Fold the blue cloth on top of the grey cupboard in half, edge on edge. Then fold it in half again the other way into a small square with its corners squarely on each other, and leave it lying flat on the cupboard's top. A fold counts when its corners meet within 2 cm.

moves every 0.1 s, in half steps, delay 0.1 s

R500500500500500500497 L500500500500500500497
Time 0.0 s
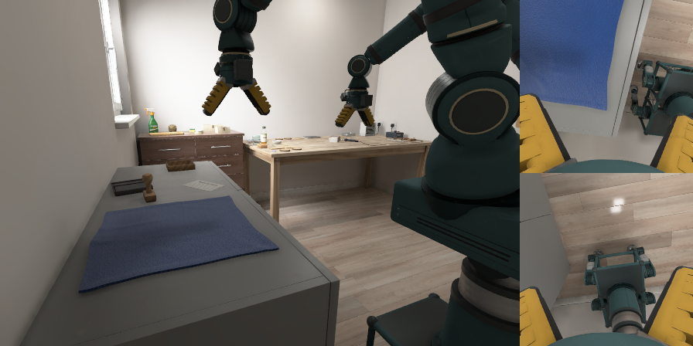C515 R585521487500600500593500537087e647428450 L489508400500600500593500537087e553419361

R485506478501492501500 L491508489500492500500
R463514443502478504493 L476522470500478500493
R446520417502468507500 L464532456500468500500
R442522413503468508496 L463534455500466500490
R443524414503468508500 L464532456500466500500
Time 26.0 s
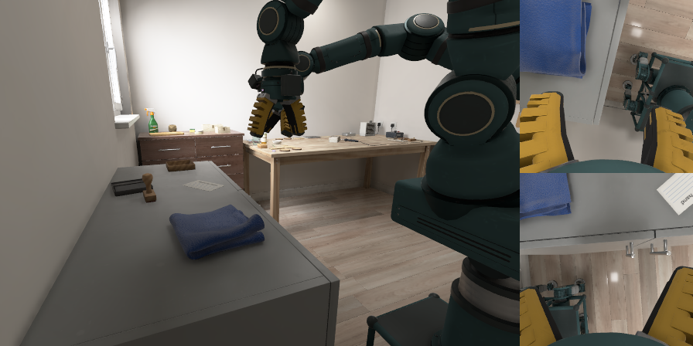C515 R512522440465592483456500590087e611458452 L511516388499600500591500542067e566416349

hold
L480532506499498501492
L459566514499496504486
L447584519499496504500
L447584519499496504480
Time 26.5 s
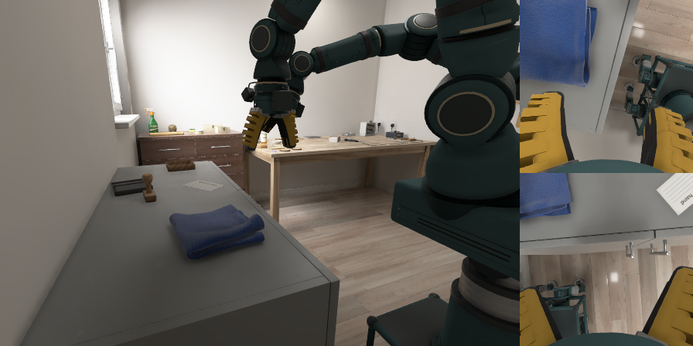C515 R512522440465592483457500590087e611457452 L506525390498600499590502544060e559417354

L452580516497496506500
L451580517497498506492
L448580517497498506500
L452576516499496504500
L472548509
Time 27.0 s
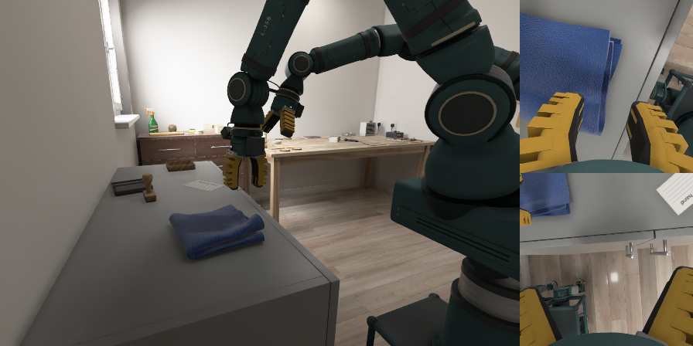C515 R511522440465592483457500590087e611457452 L492546395495600497588506546042e539426373

L489518503
hold
hold
L499536499
L494568497
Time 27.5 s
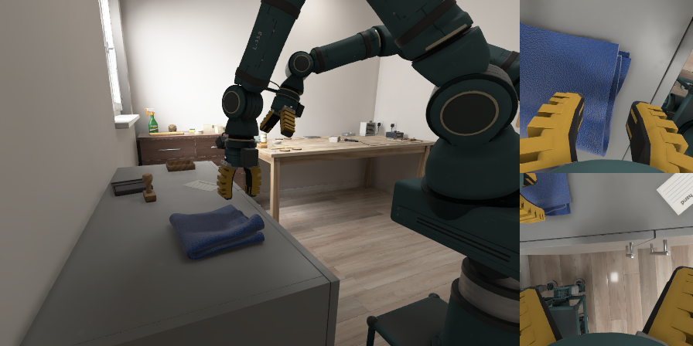C515 R512522440465592483456500590087e611457452 L490553395494600497588507547042e532432378

L496568499
L497540500499500501489
L498518496
L494504495500500500481
L490502493
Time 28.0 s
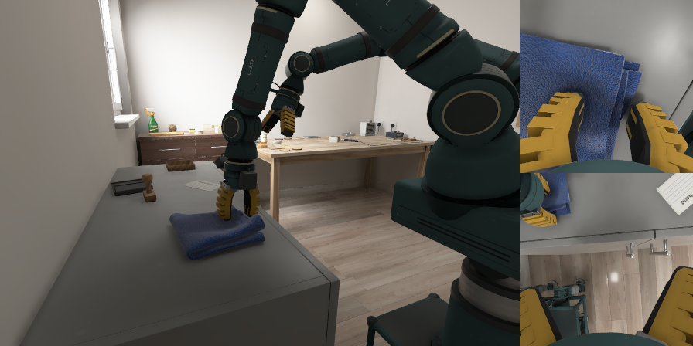C515 R512522440465592483456500590087e611457452 L489563395494600496588507547036e526438383

L490502496500500500490
L491502497500500500490
L491502495500500500491
L490502493500500500492
L488502495500500500494
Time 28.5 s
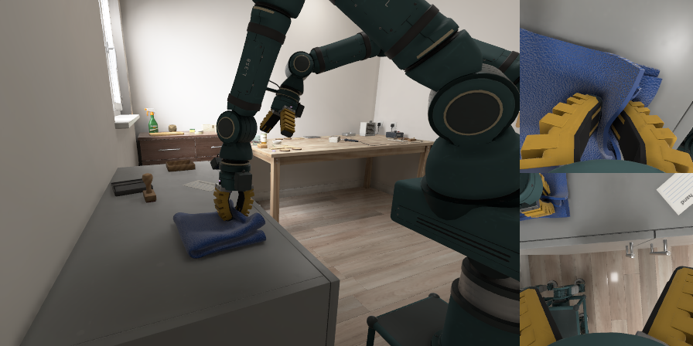C515 R512522440465592483456500590087e611457452 L486563393494600496588507547010e525439382

L491500497500500500495
L494500497
hold
hold
L500496500
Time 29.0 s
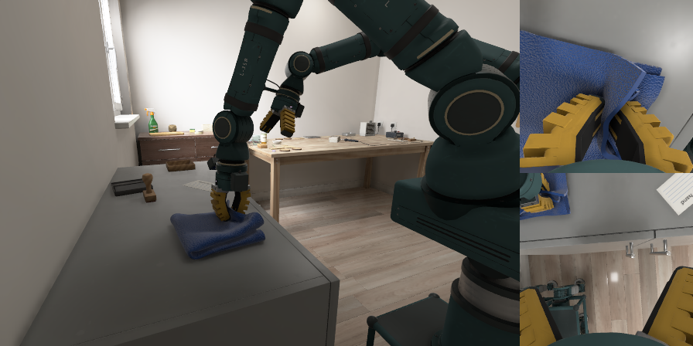C515 R512522440465592483456500590087e611457452 L485563393494600496588507547005e524439381

L500486500
L503462500
L504442501500502500500
L511456502501508501500
L517490505500514500500
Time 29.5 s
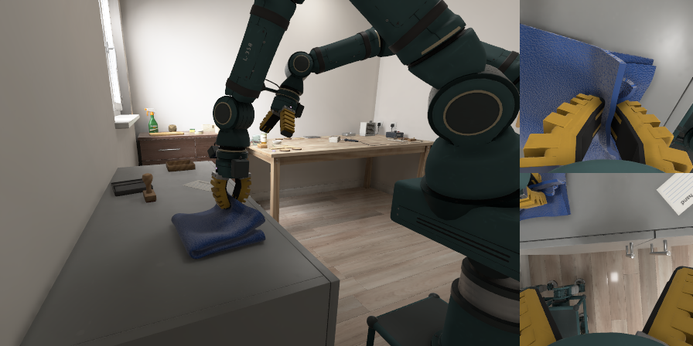C515 R512522440465592483456500590087e611457452 L485554393494600497588507546005e529435378

L513532504500512500500
L504556504500508500500
L503544500
hold
L500500500
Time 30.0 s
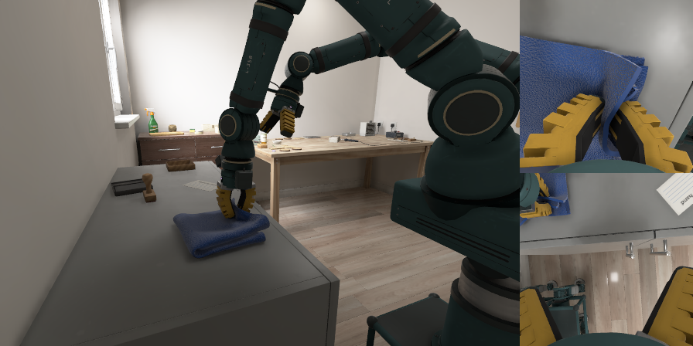C515 R511522440465592483456500590087e611457452 L488562393493600497592507539005e526438380

L500500500
hold
hold
hold
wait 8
L506500503500500500511
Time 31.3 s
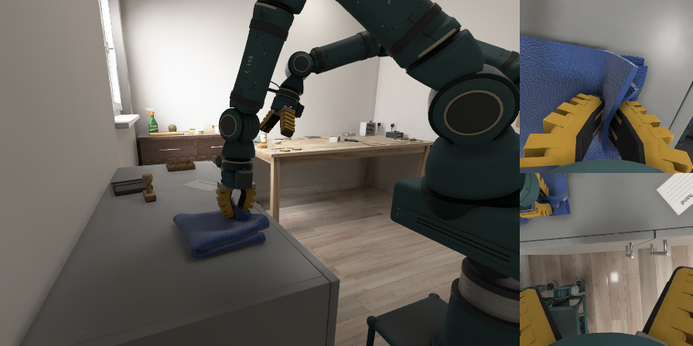C515 R512522440465592483456500590087e611457452 L488562393493600497592507539005e526438380

L512500505500500500520
L514500505
L513500504500500500528
L510500504
L509498505500500500532
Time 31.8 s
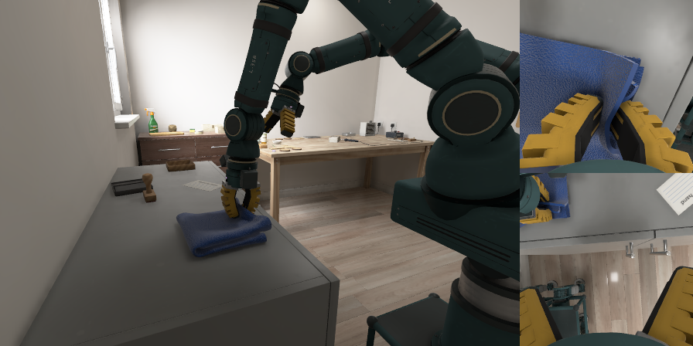C515 R512522440465592483456500590087e611457452 L490562394493600497592507539018e527437381

L509498505
L509496503
L507478501
L503456500
L500438500
